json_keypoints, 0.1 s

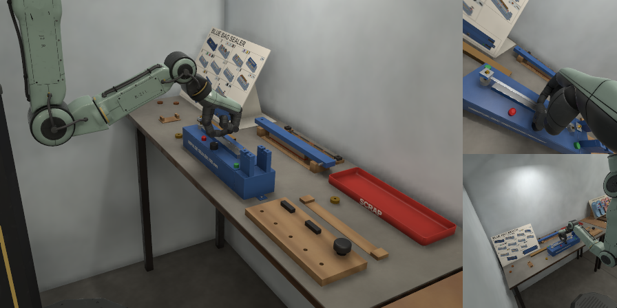R 508 -52 87, 3 0 -100, 99 -16 3, 0, tips 22 46 128, 25 62 131, 8 53 78, -13 50 69. Base. Camera -225 -1154 671, 51 74 -43, 83 -56 2
{"arm": {"points": [504.4, -52.4, 206.9, 498.4, -50.8, 86.6, 518.2, -53.9, 87.3], "thumb": [21.9, 45.6, 128.2], "index": [25.2, 62.3, 130.6], "middle": [8.4, 53.4, 77.6], "ring": [-13.4, 50.5, 68.9]}, "base": [0.0, 0.0, 0.000]}

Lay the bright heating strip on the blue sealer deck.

{"arm": {"points": [504.3, -52.3, 196.8, 498.3, -50.8, 76.5, 518.3, -54.0, 77.2], "thumb": [22.9, 48.0, 127.1], "index": [26.0, 60.0, 128.6], "middle": [8.4, 53.0, 77.9], "ring": [-13.3, 50.1, 69.7]}}
